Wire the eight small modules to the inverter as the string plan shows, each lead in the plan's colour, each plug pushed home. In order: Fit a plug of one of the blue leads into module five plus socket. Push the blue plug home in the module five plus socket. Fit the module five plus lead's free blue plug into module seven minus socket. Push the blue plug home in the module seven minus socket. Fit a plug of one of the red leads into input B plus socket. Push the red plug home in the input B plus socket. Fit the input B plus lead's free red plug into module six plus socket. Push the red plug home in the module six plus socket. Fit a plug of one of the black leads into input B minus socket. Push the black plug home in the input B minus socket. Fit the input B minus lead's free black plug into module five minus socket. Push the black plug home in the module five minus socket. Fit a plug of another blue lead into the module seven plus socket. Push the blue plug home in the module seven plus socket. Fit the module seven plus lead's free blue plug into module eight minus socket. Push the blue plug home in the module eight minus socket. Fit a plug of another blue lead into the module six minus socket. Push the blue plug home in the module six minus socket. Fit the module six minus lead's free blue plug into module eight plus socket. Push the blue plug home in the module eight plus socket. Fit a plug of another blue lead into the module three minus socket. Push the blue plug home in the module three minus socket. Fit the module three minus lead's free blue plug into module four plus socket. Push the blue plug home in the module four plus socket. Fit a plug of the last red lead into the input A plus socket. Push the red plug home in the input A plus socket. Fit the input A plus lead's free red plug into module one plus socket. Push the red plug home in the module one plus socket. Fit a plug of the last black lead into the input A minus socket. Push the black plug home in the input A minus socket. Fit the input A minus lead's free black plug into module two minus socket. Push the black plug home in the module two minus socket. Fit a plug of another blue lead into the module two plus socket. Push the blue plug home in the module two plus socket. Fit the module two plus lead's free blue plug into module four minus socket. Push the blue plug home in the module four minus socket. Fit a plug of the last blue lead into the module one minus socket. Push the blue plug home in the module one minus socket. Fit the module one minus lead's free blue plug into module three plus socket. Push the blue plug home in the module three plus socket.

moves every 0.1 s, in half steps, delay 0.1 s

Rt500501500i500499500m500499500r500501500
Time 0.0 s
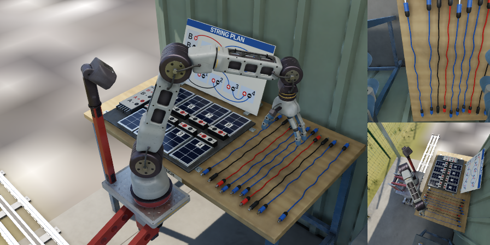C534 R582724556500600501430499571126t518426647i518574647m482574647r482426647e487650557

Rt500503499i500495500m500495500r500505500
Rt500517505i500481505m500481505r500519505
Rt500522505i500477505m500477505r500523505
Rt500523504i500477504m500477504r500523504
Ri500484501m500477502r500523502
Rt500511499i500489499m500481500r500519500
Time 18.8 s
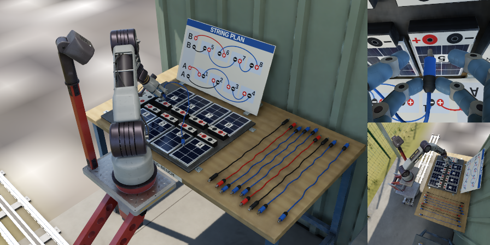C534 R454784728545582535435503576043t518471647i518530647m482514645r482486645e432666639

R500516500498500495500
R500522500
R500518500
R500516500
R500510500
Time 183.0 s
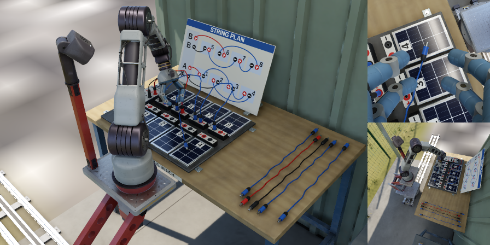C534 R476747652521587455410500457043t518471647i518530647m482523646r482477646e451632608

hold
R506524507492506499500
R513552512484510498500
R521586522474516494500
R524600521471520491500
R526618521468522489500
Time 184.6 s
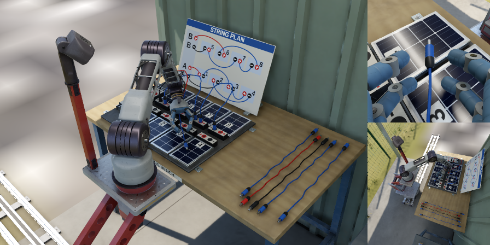C534 R484790655514557419401500483043t518471647i518530647m482523646r482477646e462682644

R503534471
R506540459500498500500
R507532457
R506520459
R505510467
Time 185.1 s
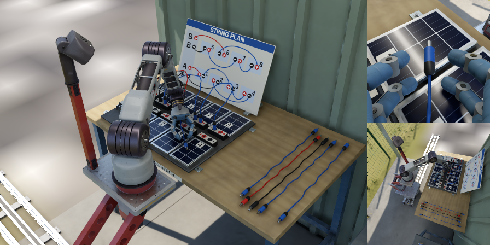C534 R485796647515557419402500482043t518471647i518530647m482523646r482477646e463683644

R504502480
hold
hold
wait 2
R500502500
hold
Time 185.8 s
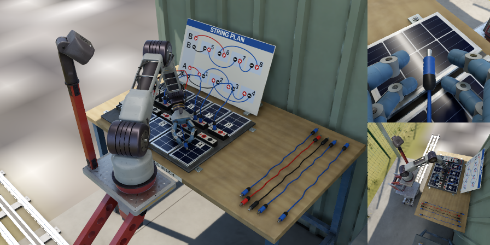C534 R486798643515557419402500482043t518471647i518530647m482523646r482477646e464682643

hold
hold
Rm500487500r500514499
Rm500480493r500520493
Rm500480493r500520493
Rm500481491r500519491
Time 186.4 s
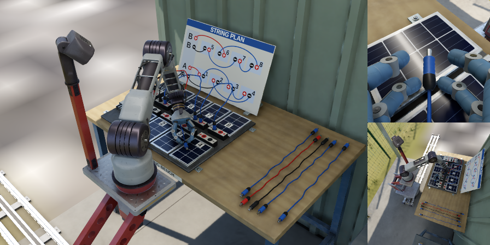C534 R486798643515557419402500482043t518471647i518530647m482515646r482485646e464682643

Rm500481491r500519491
hold
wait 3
R503476499504498500500
R509450499512498498500
R519438501529496492500
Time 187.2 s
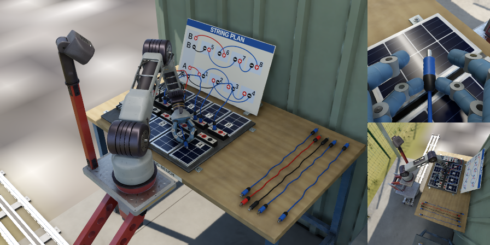C534 R486795643515559421402501481043t518471647i518530647m482515645r482486645e464680643

R530442501546496488500
R535444499557498487500
R540448501561500488500
R542454502562504491500
R546456504563506493500
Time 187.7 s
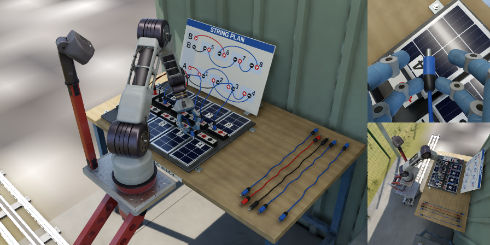C534 R495781644523585453403518485043t518471647i518530647m482515645r482486645e464652626

R550462505562508495500
R552466506562510495500
R556474510563514500500
R560480512562516502500
R567494515561518505500
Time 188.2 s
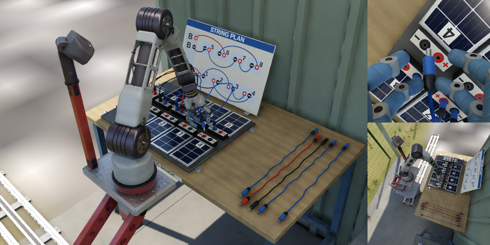C534 R509773647524597502403524507043t518471647i518530647m482515645r482487644e469633603

R571504516560518507500
R573518517558518511500
R565530516555518514500
R552542517543514516500
R539550516530510512500
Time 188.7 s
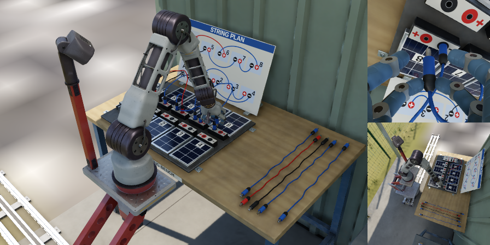C534 R526776652520587545405506531043t518471647i518530647m482515645r482487644e484634595

R523548514517504507500
R511540509
R503522503
R501508503
hold
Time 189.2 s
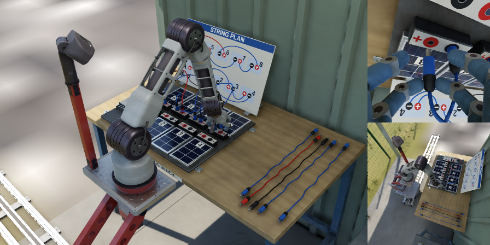C534 R530785655518583553406499534043t518471647i518530647m482515645r482487644e495644599

hold
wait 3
R496508498
R493516497501500503500
R494518498
R498510499
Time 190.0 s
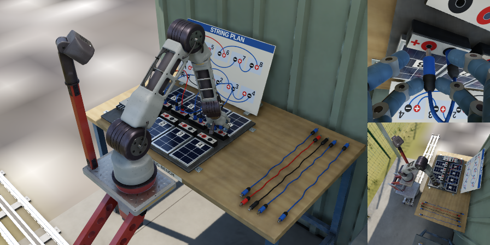C534 R529787655517583554406498534043t518471647i518530647m482515645r482487644e496645600

R500508500
R500508500
R500508500
R500506500
R500504500
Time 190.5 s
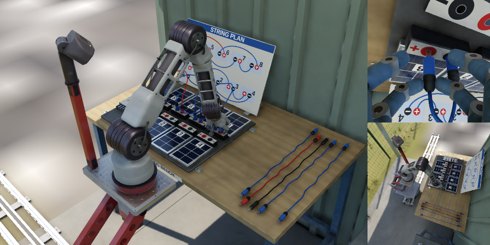C534 R529790655517583554406498534043t518471647i518530647m482515645r482487644e497647601

hold
hold
R500506500
R499512502
R499516502
R500516500
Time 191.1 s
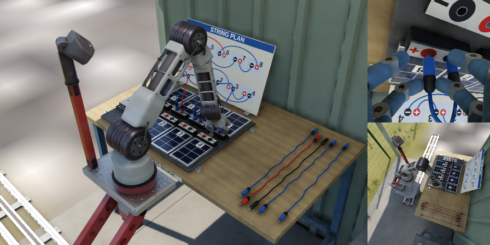C534 R529791655518582554406498534043t518471647i518530647m482515645r482487644e498648602

R500512500
hold
hold
Rm500512500r500490499
Rm500510499r500491498
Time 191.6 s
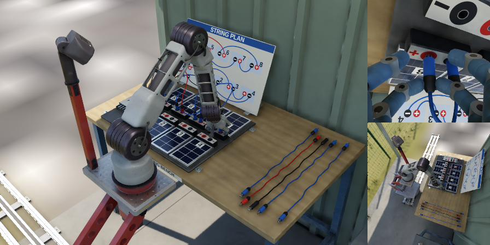C534 R529792655518582554406498534043t518471647i518530647m482515645r482487644e499649602

Rm500510498r500491498
Rm500508500r500489500
Rm500501502r500495503
Rm500499503r500499504
hold
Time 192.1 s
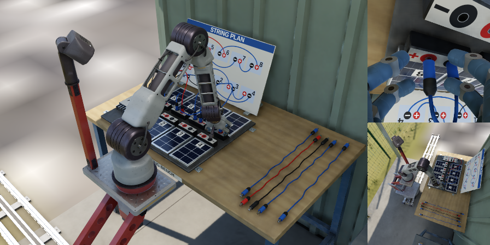C534 R529793655517583554406498534043t518471647i518530647m482526645r482474644e499650603

Rm500497501r500503502
hold
hold
hold
R499480502501500498500
R498464504500500494500
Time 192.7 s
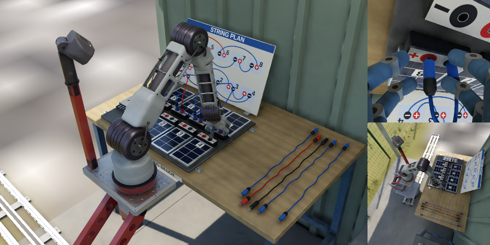C534 R529793655517583554406498534043t518471647i518530647m482523646r482477646e499650603

R498468504
hold
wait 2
Rm500486499r500514498
Rm500480493r500520493
Rm500480492r500520492
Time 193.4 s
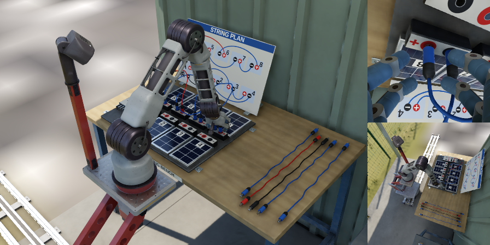C534 R529787656520582554406500534043t518471647i518530647m482521646r482479646e496646601

Rm500481491r500519491
Rm500482490r500518490
Rm500482490r500518490
Rm500482490
hold
Rr500518490
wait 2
R500506500
R502516501
R502522501m500482490r500518490
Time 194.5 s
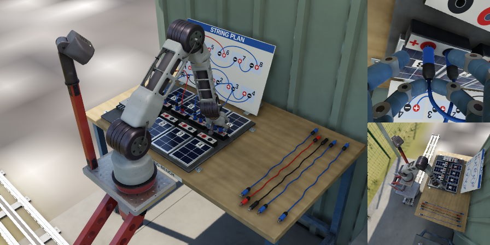C534 R529788656520582554406500534043t518471647i518530647m482509642r482491642e496646601

R500530500
R498534499
R500530500
R500532500
R498528499
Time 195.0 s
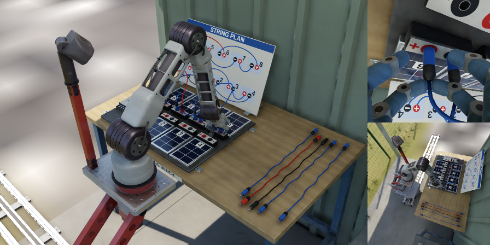C534 R529790656521581556406501534043t518471647i518530647m482510641r482491641e498648603

R497512497
R498498495
R497496497
hold
hold
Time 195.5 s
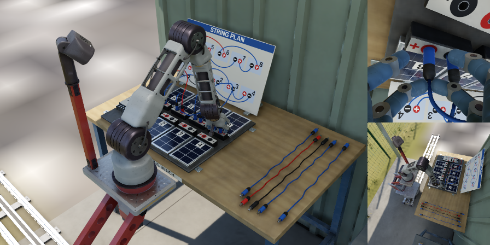C534 R529790656520582554406500534043t518471647i518530647m482509642r482491641e497647602

Rm500506505r500498500
Rm500514505r500490499
Rr500491498
Rr500485502
Rr500490505
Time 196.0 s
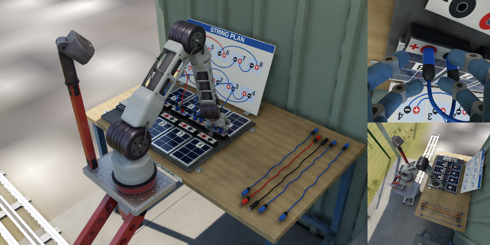C534 R529790656520582554406500534043t518471647i518530647m482520646r482484640e497647602

Rr500496504
Rr500499503
Rr500501502
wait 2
R495482485
R489462468498500499500
